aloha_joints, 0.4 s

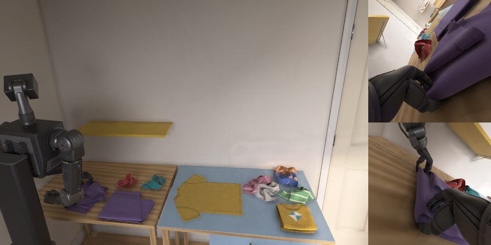R joints -3 -6 -71 66 -56 -67 110, 268 111 818, 20 13 -97, 95 -25 16, 36, tips 13 14 105, 17 64 106, 4 63 105, -11 62 102, -23 59 91. L joints 17 11 -10 51 67 -49 -96, 504 161 817, 19 -9 -98, -42 89 -16, 34, tips 13 -15 105, 18 -63 106, 3 -61 105, -11 -60 102, -23 -68 92. Torso joints 940. Base. Camera -815 -1114 1906, 87 33 -36, 33 -94 -5
[0.294, 0.194, -0.181, 0.885, 1.172, -0.863, -1.671, 0.43, 0.013, -0.015, 0.105, 0.018, -0.063, 0.106, 0.003, -0.061, 0.105, -0.011, -0.060, 0.102, -0.023, -0.068, 0.092, -0.059, -0.097, -1.242, 1.153, -0.982, -1.175, 1.921, 0.45, 0.013, 0.014, 0.105, 0.017, 0.064, 0.106, 0.004, 0.063, 0.105, -0.011, 0.062, 0.102, -0.023, 0.059, 0.091, 0.940, 0.000, 0.000, 0.000]

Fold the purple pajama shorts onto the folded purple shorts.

[0.305, 0.186, -0.182, 0.863, 1.173, -0.857, -1.681, 0.15, 0.013, -0.021, 0.105, 0.018, -0.055, 0.106, 0.003, -0.053, 0.105, -0.011, -0.050, 0.102, -0.023, -0.060, 0.092, -0.050, -0.100, -1.235, 1.141, -0.975, -1.165, 1.921, 0.28, 0.012, 0.020, 0.105, 0.017, 0.055, 0.106, 0.004, 0.056, 0.105, -0.011, 0.054, 0.102, -0.023, 0.051, 0.091, 0.939, 0.000, 0.000, -0.001]
